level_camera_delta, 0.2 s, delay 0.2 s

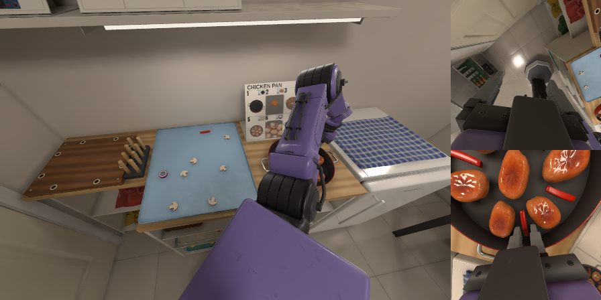R 443 570 510, -14 98 -11, -62 0 79, 21. L -546 206 -80, 0 100 0, 58 0 81, 94. Base. Head -54 49. Camera 612, 0 75 66, 100 0 0

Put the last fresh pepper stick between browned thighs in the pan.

R417455513502509497513 L499500500500500500500 B500500500
